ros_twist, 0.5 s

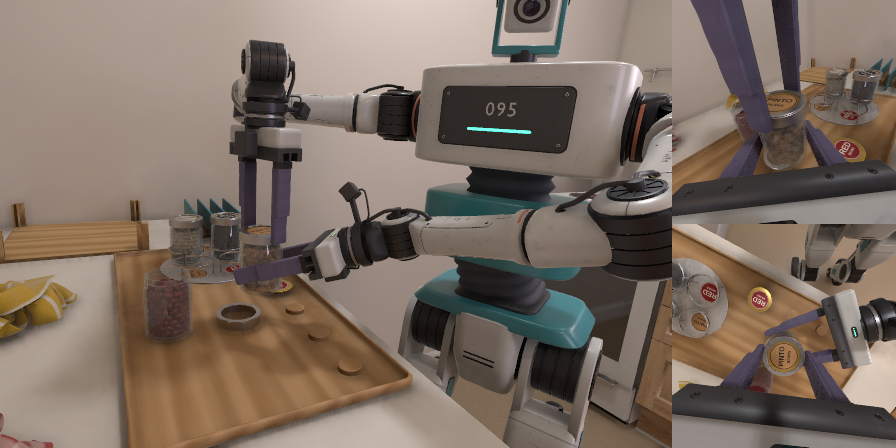R 386 -279 164, 0 0 -100, 12 99 0, 72. L 394 -292 97, 38 -86 -34, -91 -40 0, 70. Base. Camera 854 227 348, -77 -59 -24, -62 79 6

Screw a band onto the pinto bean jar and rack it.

right_twist: {linear: {x: 0.000, y: 0.000, z: -0.001}, angular: {x: 0.00, y: 0.00, z: 0.00}}
right_gripper: {position: 0.062}
left_twist: {linear: {x: 0.000, y: -0.001, z: -0.001}, angular: {x: 0.00, y: 0.00, z: 0.00}}
left_gripper: {position: 0.104}
cmd_vel: {linear: {x: 0.000, y: 0.000}, angular: {z: 0.000}}
